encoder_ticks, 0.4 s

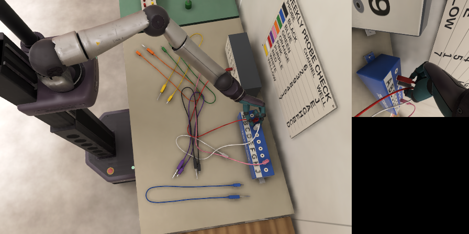R joints -16 94 -43 57 -82 16 84, 749 -194 105, 7 -82 -56, 100 9 0, 9, tips 15 29 124, 15 65 125, 7 42 74, -10 41 66, -22 39 58. Torso joints 929. Base. Camera 422 -491 1168, 0 33 -94, 99 -14 -5
1861,3114,1559,2699,1110,2230,2999,9,15,29,124,15,65,125,7,42,74,-10,41,66,-22,39,58,929,0,0,2048

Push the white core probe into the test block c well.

1817,2944,1651,2845,1185,2210,2917,9,15,30,124,15,64,125,6,43,77,-10,41,65,-21,39,59,929,0,0,2048
